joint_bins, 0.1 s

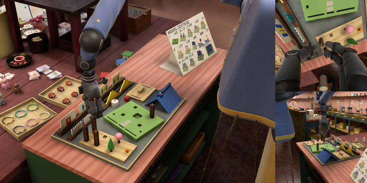R joints 107 -5 -123 93 -55 15 46, 692 199 142, -1 -1 -100, -78 63 0, 22, tips 0 -23 177, 15 22 178, -15 21 178. Torso joints 830. Camera 95 1303 1107, 27 -78 -57, -94 -33 0

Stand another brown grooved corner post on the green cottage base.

127 128 128 127 128 128 127 37 128 128 128 128 128 128 128 128 128 128
